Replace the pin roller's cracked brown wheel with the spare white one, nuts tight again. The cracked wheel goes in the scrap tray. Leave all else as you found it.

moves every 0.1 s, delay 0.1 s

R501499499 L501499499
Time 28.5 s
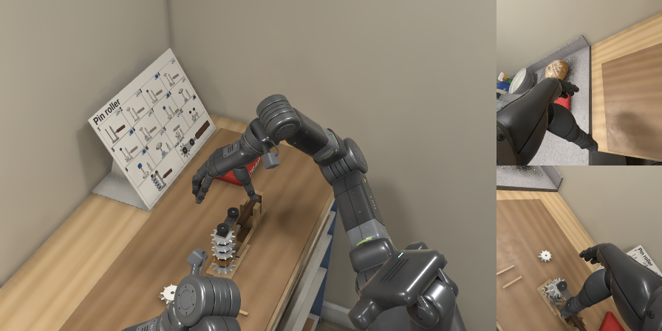C540 R490709475500600500400500497096t515488623i521606624m504606625r487607622l472604602e558715511 L461711374500600500600500503096t515512623i521394624m504394625r487393622l472396602e509688302

R502496499 L502496499
R503490499e497497500 L503490499e496502504
R503482499500500501500e495491500 L504481499500500501500e494501505
R503475499e496484499 L503475499e495495507
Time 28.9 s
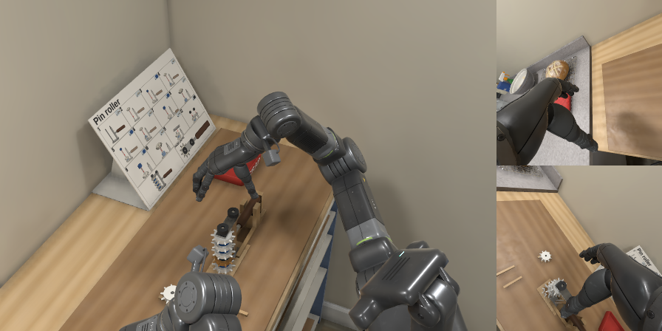C540 R490707475500600500400500497096t515488623i521606624m504606625r487607622l472604602e557714511 L462708374500600500600500503096t515512623i521394624m504394625r487393622l472396602e509688303

R503471499e495479498 L502472499e498490508
R502471499e495478498 L501472499e499488508
R500473498e497478498 L501473499e501486508
R500478499e499481499 L500479499e501487505
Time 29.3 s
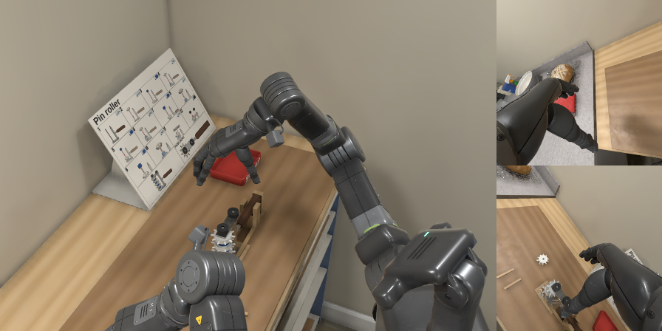C540 R491696475499600500400499497096t515488623i521606624m504606625r487607622l472604602e555706510 L462696374499600500600501503096t515512623i521394624m504394625r487393622l472396602e508684306

R501477499e499481499 L500478498e501487505
R501477498e499480499 L500477499e501486505
R500477498e499480499 L501478499e501485505
R500477499e498480498 L501478499e501485506
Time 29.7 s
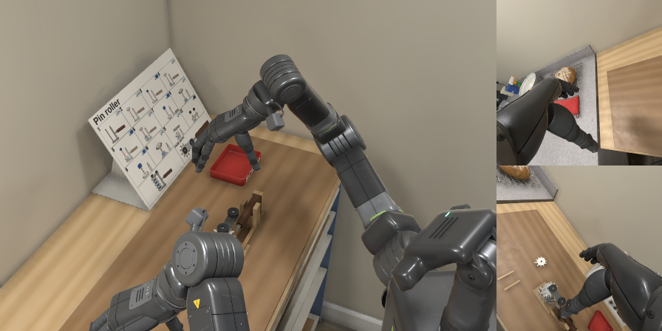C540 R491687475500600500400500497096t515488623i521606624m504606625r487607622l472604602e554698509 L462688374500600500600500503096t515512623i521394624m504394625r487393622l472396602e508678308

R500478499e497482498 L500479498e500488506
R500479498e496484498 L500480499e499490507
R500481498e496485498 L500482499e498491507
R500486499e498488499 L500486499e497494506
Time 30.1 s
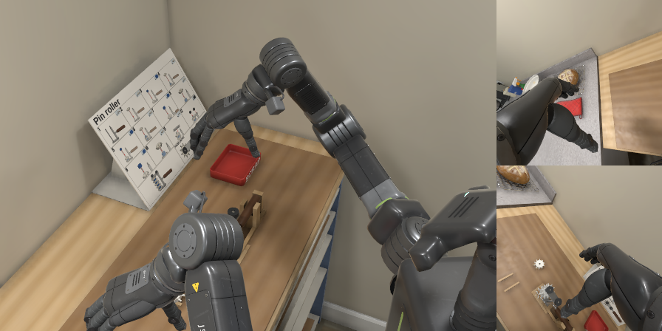C540 R490678475499600500400499497096t515488623i521606624m504606625r487607622l472604602e553690508 L462679374500600500600500503096t515512623i521394624m504394625r487393622l472396602e508673310

R500493499e496496499 Le497502505
L500498499
L500501499500500499500
L501497499
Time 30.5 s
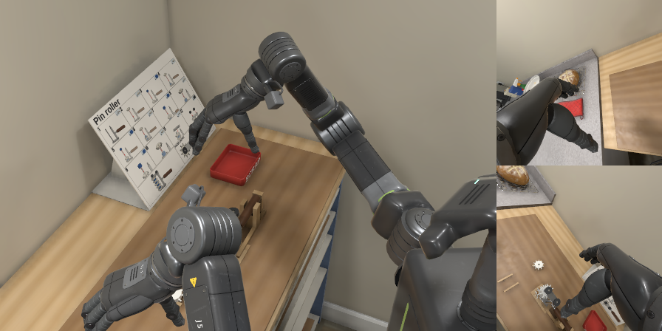C540 R490676475500600500400500497096t515488623i521606624m504606625r487607622l472604602e552688508 L461678374500600500600500503096t515512623i521394624m504394625r487393622l472396602e507673312

hold
hold
hold
Li501500500r500505501
Lm501500500r500528499l501515506
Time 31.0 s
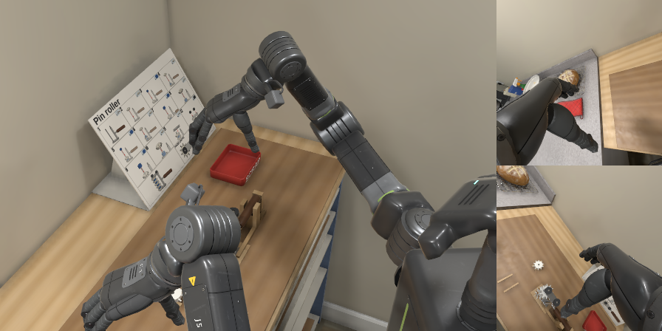C540 R490676475499600500400499497096t515488623i521606624m504606625r487607622l472604602e551688508 L461677374500600500600500503096t515512623i521394624m504394625r487393622l472396602e507673312

Li502500500m502500500r501560478l505546502
Lr502560452l507564478
Lr504536447l506549454
Ll503521458
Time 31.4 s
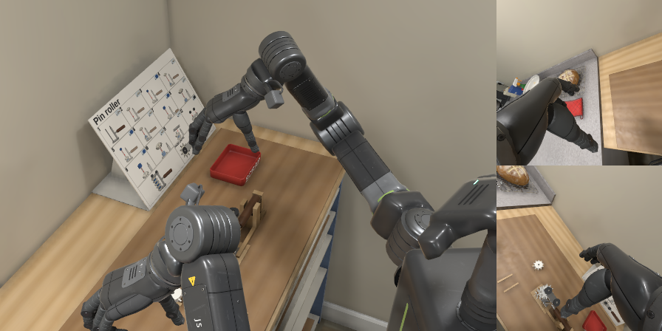C540 R490676475500600500400500497096t515488623i521606624m504606625r487607622l472604602e551688508 L461677374500600500600500503096t515512623i523395624m506394625r488451602l475440604e507673312

Li501500500l500500478
Ll500499493
R499499496 L502500496t500496501i500507501m500504500r500500499l501500496
R493501490500500501500 L504504488t500490501i500513501m500510500l501500497e501502487
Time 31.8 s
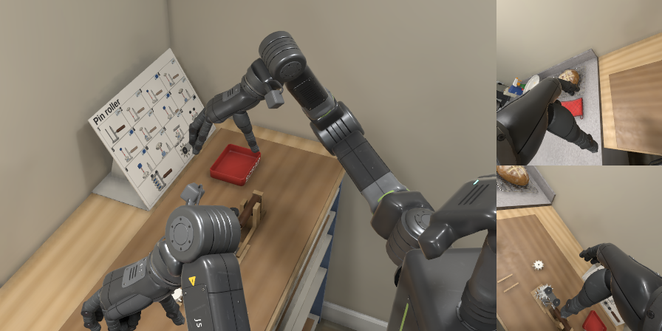C540 R490676475499600500400499497096t515488623i521606624m504606625r487607622l472604602e551688508 L461677374500600500600500503096t515512623i524395624m506394625r490460567l478461562e507673312

R485504482500500503500 L507509478t500489501i500514501m500512500e504500473
R477507472500500505500 L509515466t500488500i500512500m500512500e510497456
R472509466501500507500 L512520459t500488500i500511500m500512500e516494447
R469510464501500507500 L514522455t500487500i500511500m500512500e522493444
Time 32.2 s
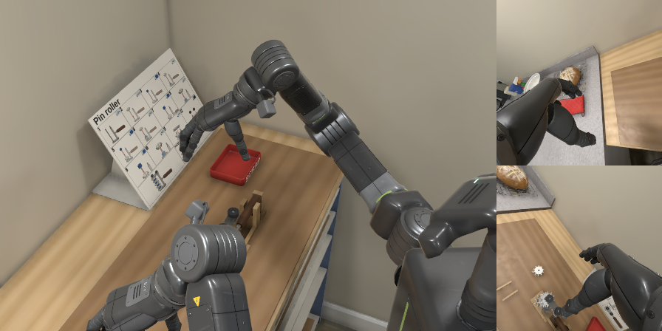C540 R484678469496600499400496497096t515488623i521606624m504606625r487607622l472604602e547688506 L463681367500600500600500503078t515501624i524410626m506406625r490460566l479461559e509673302

R469510464500500507500 L515522454t500486500i500511500m500512500e524497447
R469511464499500508500 L515523454t500488500i500505500m500512500e523508451
R469510465500500508500 L514522455t500497500i500505500m500505500e522515456
R469511465500500508500 L514524455500500500500t500498500i500503500m500505500
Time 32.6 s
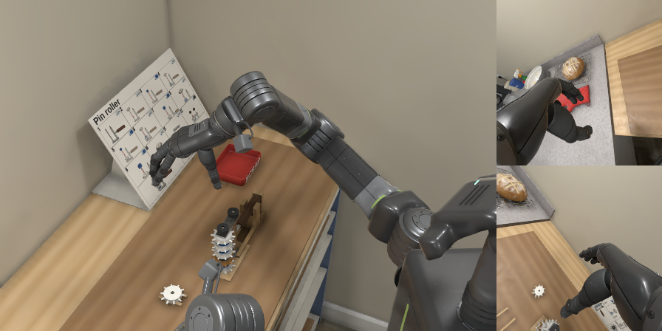C540 R470682454486599500401486497096t515488623i521606624m504606625r487607622l472604602e538689501 L469691348500600500600500503049t515485624i524422626m506421625r490460566l479461559e518672279

R469510464500500508500 L513522454i500501500m500501500
R469511463500500508500 L514523453t501484498i499508499m500509498r500500498l500500499
R469511464500500507500 L514523453t500498500i500501500m500501500r499500500l500500501
R469510464500500507500 L514523454t500489498i500507499m500506499r500500499l500500499
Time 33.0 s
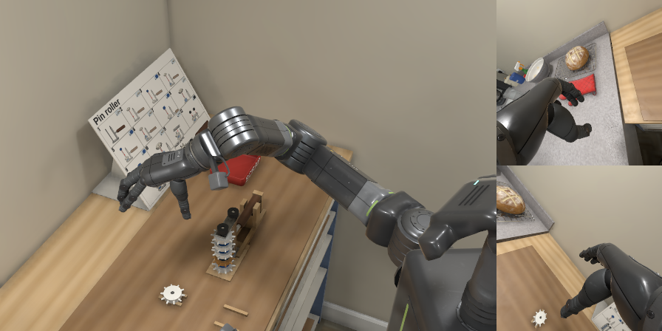C540 R457687439476597500403476497096t515488623i521606624m504606625r487607622l472604602e528691494 L474701330499600500600501503041t515481624i523425625m506426625r490460566l479461559e529681263

R469510465499500508500 L514522456t499506501i501497500m500497501r500500501l500500501
R470510466499500508500 L513521458
R473510471500500507500 L512518463
R480507477500500505500 L509513473
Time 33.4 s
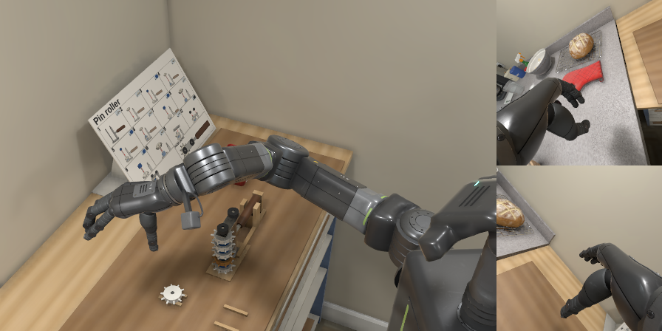C540 R443692425467594499406467497096t515488623i521606624m504606625r487607622l472604602e519694485 L480710312499600500600501503036t515478624i524427625m506427625r490460566l479461560e545689250

R488504486500500504500 L506508484
R496501495 L503503494
hold
hold
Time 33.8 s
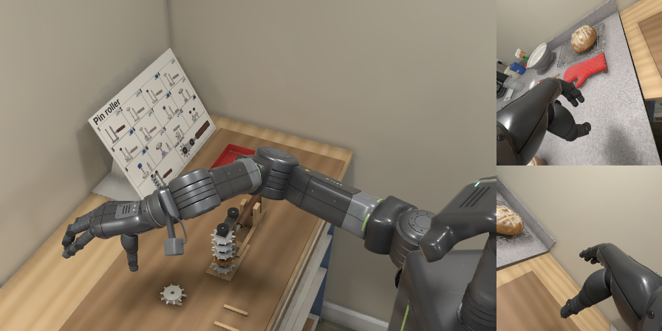C540 R437694417462592500408462497096t515488623i521606624m504606625r487607622l472604602e514696479 L482715303500600500600500503040t515481625i524426625m506426625r490460566l479461560e553692245

R501499501
hold
hold
R502498501
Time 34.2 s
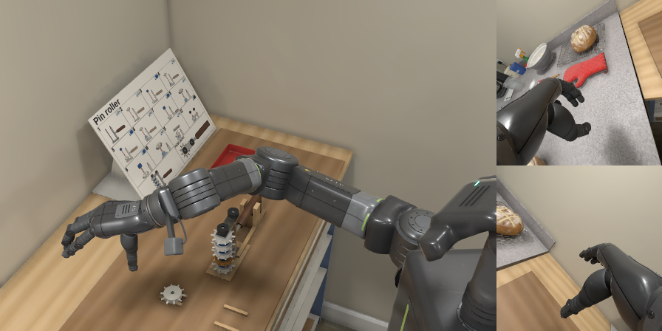C540 R437694418462592499408462497096t515488623i521606624m504606625r487607622l472604602e514696479 L482715303500600500600500503040t515481625i524426625m506426625r490460566l479461560e553692245

R503498501e501496501 L502497501
hold
R502498501 L502498501
hold
hold
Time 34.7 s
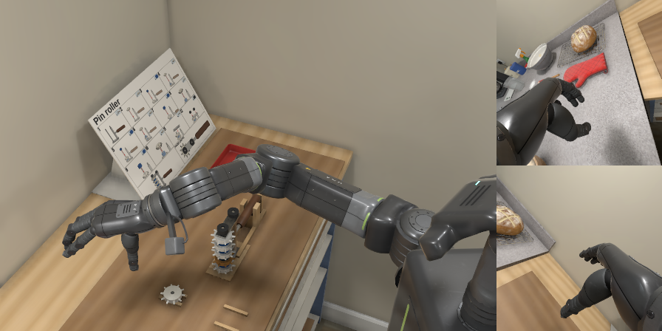C540 R437694418461592499408461497096t515488623i521606624m504606625r487607622l472604602e515695480 L482714304500600500600500503040t515481625i524426625m506426625r490460566l479461560e553692245

hold
Re497510496
Re492523488
Re490531483
R501499500e490531480
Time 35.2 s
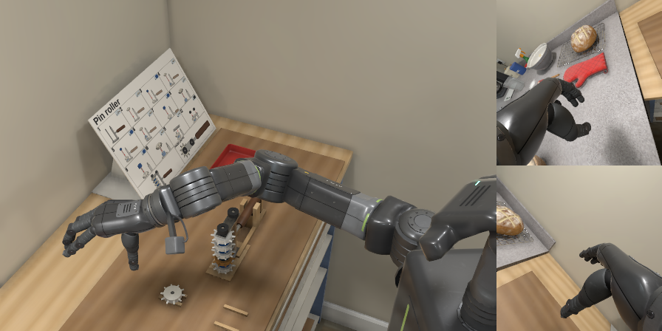C540 R437694418461592499408461497096t515488623i521606624m504606625r487607622l472604602e513699478 L482714304500600500600500503040t515481625i524426625m506426625r490460566l479461560e553692245

Re490531476
Re490531472
R501499501e492530471
Re493527468
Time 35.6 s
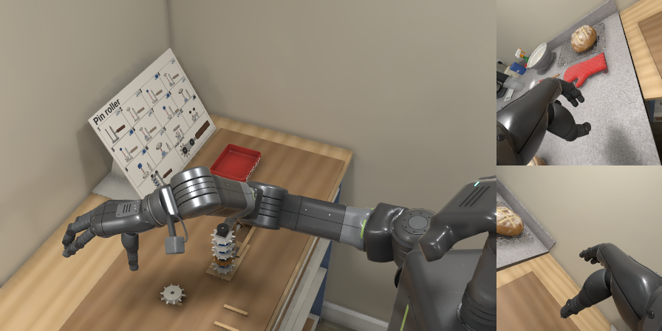C540 R437694418462592499408462497096t515488623i521606624m504606625r487607622l472604602e509712468 L482714303500600500600500503040t515481625i524426625m506426625r490460566l479461560e553692245

Re494525466
Re494523463
Re495520462
Re497514469
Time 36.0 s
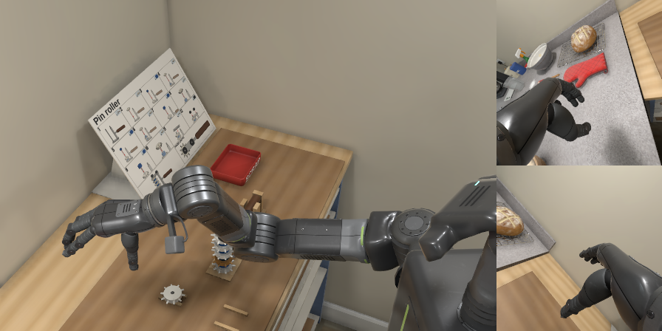C540 R437694418462592499408462497096t515488623i521606624m504606625r487607622l472604602e507722454 L482714303500600500600500503040t515481625i524426625m506426625r490460566l479461560e553692245

R501499501
hold
hold
B500498498
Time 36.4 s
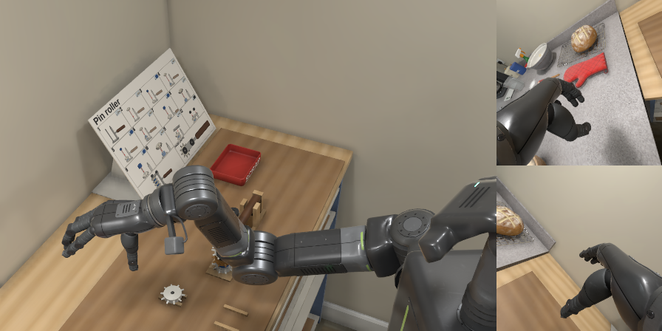C540 R437694418462592499408462497096t515488623i521606624m504606625r487607622l472604602e506726446 L482714303500600500600500503040t515481625i524426625m506426625r490460566l479461560e553692245

B500492491
B500483479
B499472466
B499462454
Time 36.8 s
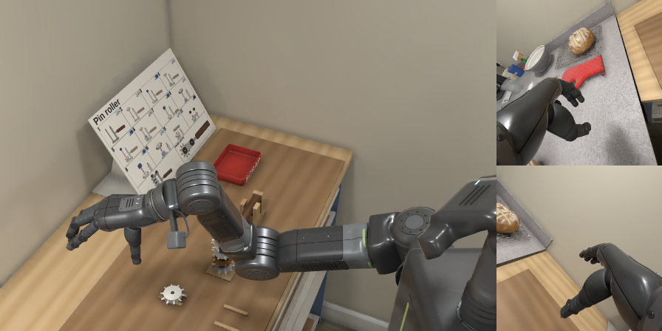C540 R438694424461592501408461500096t515488623i521606624m504606625r487607622l472604602e508726452 L480715309500600501600500500040t515481625i524426625m506426625r490460566l479461560e549692250

B498453445
B498446437
B497440429
B496437424
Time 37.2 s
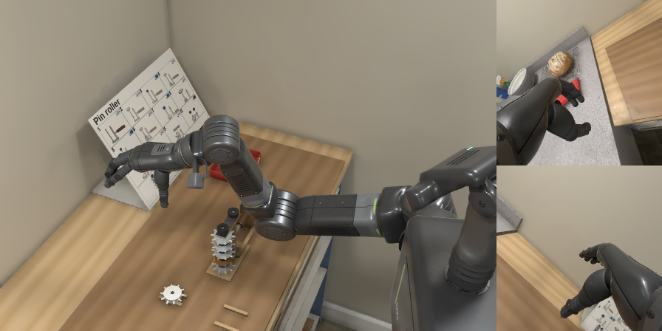C540 R448694468462592507409462514096t515488623i521606624m504606625r487607622l472604602e522726483 L471714347500600500599500485040t515481625i524426625m506426625r490460566l479461560e530692277

B495436423
B496436423
B496436424
B497440428
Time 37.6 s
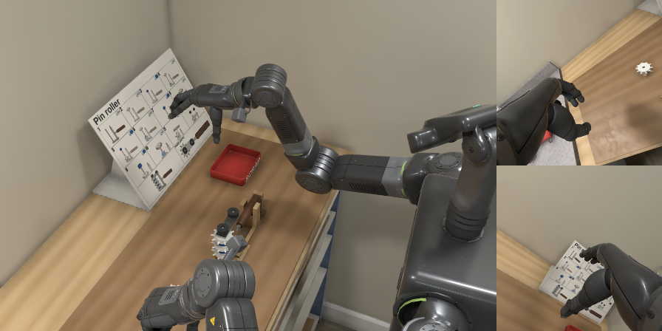C540 R475694524465592515414462535096t515488623i521606624m504606625r487607622l472604602e550726523 L470714401500600500593500462040t515481625i524426625m506426625r490460566l479461560e511692319

B497445434
B498452442
B498460452
B499470463
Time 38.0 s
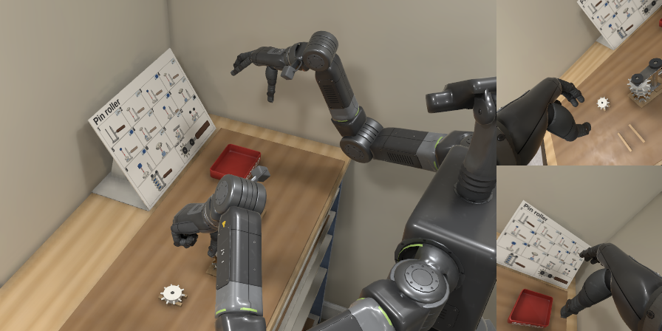C540 R508694568468592521423462551096t515488623i521606624m504606625r487607622l472604602e581726551 L479714448500600500583500445040t515481625i524426625m506426625r490460566l479461560e503692359

B499480476
B500490488
hold
hold
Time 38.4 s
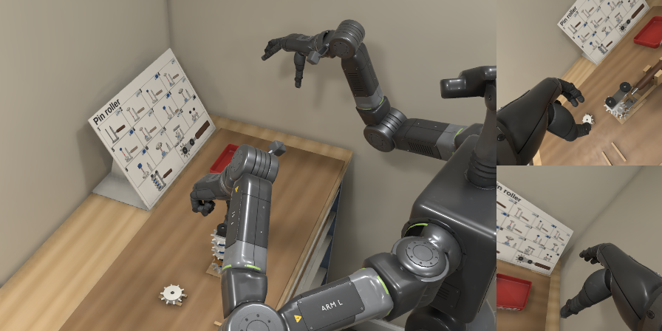C540 R524694583470592524427461557096t515488623i521606624m504606625r487607622l472604602e595726560 L486714466500600500579500438040t515481625i524426625m506426625r490460566l479461560e502692375

hold
hold
hold
hold
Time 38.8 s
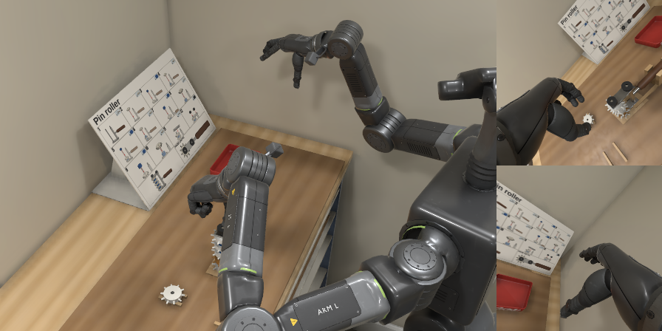C540 R523694582470592524427462557096t515488623i521606624m504606625r487607622l472604602e595726560 L484715465500600500579500438040t515481625i524426625m506426625r490460566l479461560e502692375

hold
hold
L502500504500505500500
L504501509500511500500
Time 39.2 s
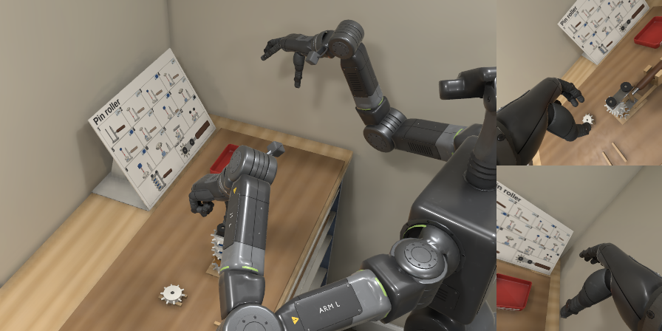C540 R523694582470592524427462557096t515488623i521606624m504606625r487607622l472604602e595726560 L485714466500600500579500438040t515481625i524426625m506426625r490460566l479461560e502692375

L505502513500515500500
L505503514500517500500
L505504514500518500500
L504505513500518500500
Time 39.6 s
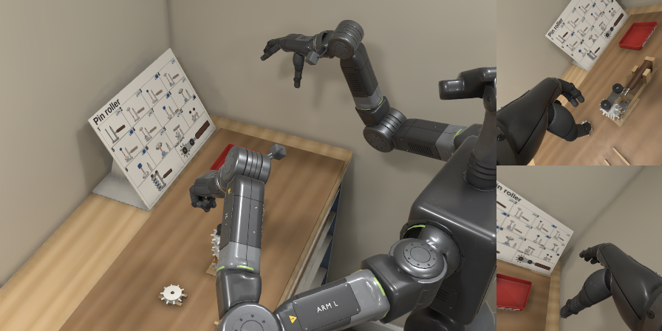C540 R523694582470592524427462557096t515488623i521606624m504606625r487607622l472604602e595726560 L486716470500600500566500425040t515481625i524426625m506426625r490460566l479461560e501693377

L504506512500518500500
L504507511501517500500
L505513513501516500500
L505520514500515500500
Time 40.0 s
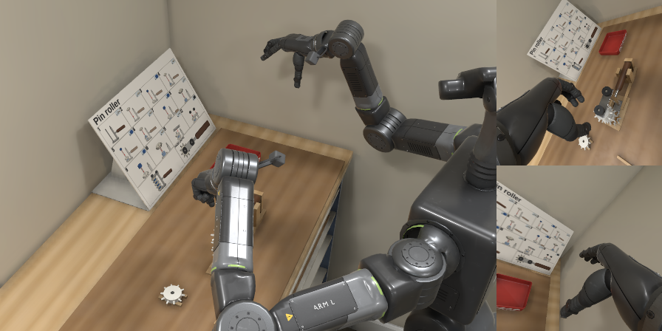C540 R523694582470592524427462557096t515488623i521606624m504606625r487607622l472604602e595726560 L487719475500600500545500410040t515481625i524426625m506426625r490460566l479461560e500695379

L505522511500512500500
L503518507500509500500
L502510503
hold
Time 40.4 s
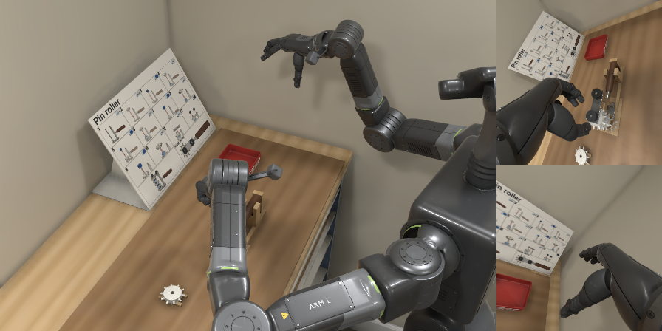C540 R523694582470592524427462557096t515488623i521606624m504606625r487607622l472604602e595726560 L488727480500600500528500404040t515481625i524426625m506426625r490460566l479461560e499699381

hold
hold
hold
L501501500500504501500
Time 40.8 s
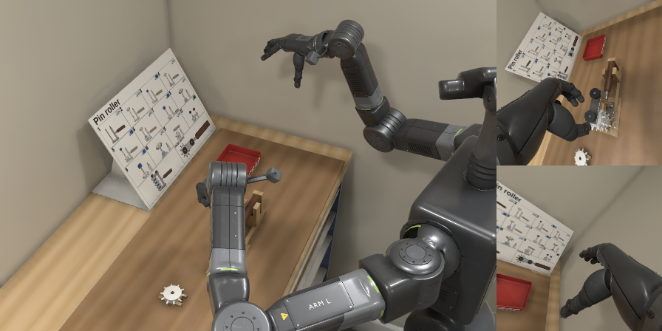C540 R523694582470592524427461557096t515488623i521606624m504606625r487607622l472604602e595726560 L488728480500600500527500404040t515481625i524426625m506426625r490460566l479461560e499699381

L500504500500509501500
L500507500500513500500
L500508500501514500500
L501507500501513500500e500501501
